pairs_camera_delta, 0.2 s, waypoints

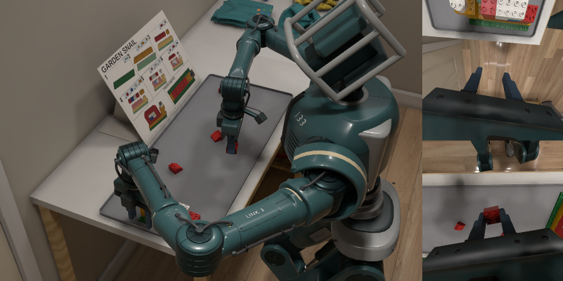R 63 15 1613, 1 75 66, -21 65 -73, 30. L -174 194 1356, 0 76 65, 84 36 -42, 46. Base. Camera 1188, -1 -76 -65

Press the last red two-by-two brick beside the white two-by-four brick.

R: position x=-27 y=+33 z=-47 rotation rx=+0.1 ry=+2.0 rz=+2.2 grip=-11 | L: position x=+2 y=+22 z=-7 rotation rx=+0.1 ry=+9.3 rz=+8.0
